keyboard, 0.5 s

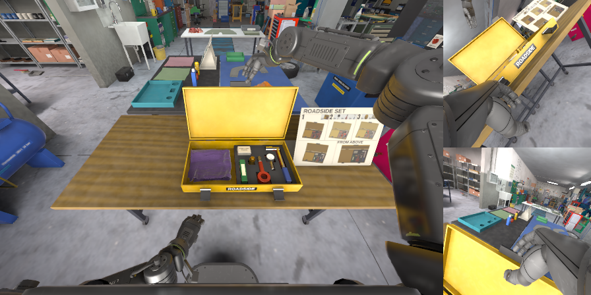R 96 240 592, -46 88 8, -10 -14 98, 36, tips 13 15 104, 18 64 106, 4 64 105, -10 64 102, -23 66 91. L -86 618 145, 10 95 28, -33 30 -89, 34, tips 13 -16 105, 18 -63 105, 3 -63 105, -11 -63 102, -23 -65 92. Base. Head 0 48. Camera 1421, 0 74 67, 100 0 0

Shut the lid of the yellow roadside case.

R> a9 f17 w41 i1 e10 j5
